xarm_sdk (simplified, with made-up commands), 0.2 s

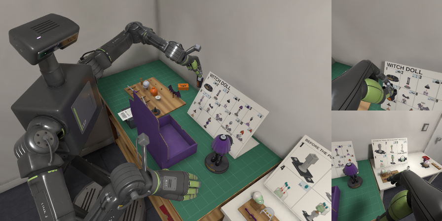R 473 -234 348, 1 50 -86, 100 -1 1, 96, tips 15 -12 123, 21 106 124, 4 106 125, -13 107 122, -28 104 102. L 550 372 342, 49 -9 -87, -22 -98 -2, 0, tips 16 -38 124, 16 -58 125, 6 -45 63, -10 -43 56, -22 -41 51. Base. Camera 485 -584 954, -9 73 -68, 99 11 -1
right.set_servo_cartesian([472.9, -233.9, 347.9, 179.5, -30.3, 89.9])
right.set_gripper_position(850)
right.move_thumb(14.9, -12.0, 123.1)
right.move_index(21.1, 105.7, 124.2)
right.move_middle(3.9, 106.3, 125.3)
right.move_ring(-12.5, 106.7, 121.6)
right.move_little(-28.1, 104.4, 102.2)
left.set_servo_cartesian([549.7, 371.6, 342.1, -178.4, -29.8, -13.2])
left.set_gripper_position(0)
left.move_thumb(15.9, -38.5, 124.1)
left.move_index(15.8, -58.2, 125.0)
left.move_middle(6.5, -44.9, 63.0)
left.move_ring(-9.8, -42.8, 56.2)
left.move_little(-22.0, -41.4, 51.4)
base.move(0.0, 0.0, 0.0)

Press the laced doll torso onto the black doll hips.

right.set_servo_cartesian([472.8, -233.9, 348.1, 179.5, -30.3, 90.0])
left.set_servo_cartesian([571.4, 323.8, 342.4, -178.4, -29.7, -12.8])
left.move_thumb(17.7, -52.0, 119.4)
left.move_index(17.6, -46.0, 120.7)
left.move_middle(6.4, -44.9, 62.8)
left.move_ring(-10.3, -42.8, 56.5)
left.move_little(-21.6, -41.5, 51.7)
